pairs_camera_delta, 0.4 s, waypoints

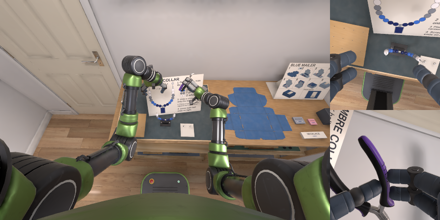R 110 -165 777, -73 -63 27, -20 -19 -96, 5, tips 0 -12 128, 12 10 130, -12 10 131. L -61 -102 742, -4 35 94, 100 -6 7, 71, tips 0 45 145, 12 -44 147, -12 -44 146. Base. Camera 1769, 0 -50 -87

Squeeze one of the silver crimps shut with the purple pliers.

R: position x=-37 y=-9 z=-19 rotation rx=-7.7 ry=-20.5 rz=+16.3 grip=-5 thumb thumb_x=+0 thumb_y=+6 thumb_z=-3 index index_x=+0 index_y=-4 index_z=-2 middle middle_x=+0 middle_y=-4 middle_z=-2 | L: position x=+0 y=+0 z=+0 grip=+1 index index_x=+0 index_y=+0 index_z=+0 middle middle_x=+0 middle_y=+0 middle_z=+0 | base forward=+0 left=+0 turn_left=+0.0
